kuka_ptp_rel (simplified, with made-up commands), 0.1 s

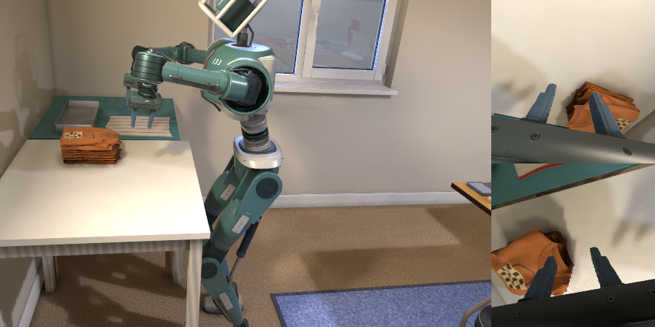R joints 76 65 -74 120 -99 91 -37, 414 -268 980, 14 2 -99, -99 -2 -14, 50. L joints 104 18 -105 114 87 -67 20, 379 -19 977, 17 -16 -97, 96 23 13, 50. Torso joints 410. Base. Camera 320 1622 1526, -19 -90 -39, -98 17 8

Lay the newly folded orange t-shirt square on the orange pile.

R: PTP_REL {A1 0.00, A2 0.65, A3 0.18, A4 1.02, A5 0.71, A6 0.67, A7 0.57}
L: PTP_REL {A1 0.06, A2 0.40, A3 0.23, A4 1.69, A5 0.19, A6 -0.28, A7 1.70}
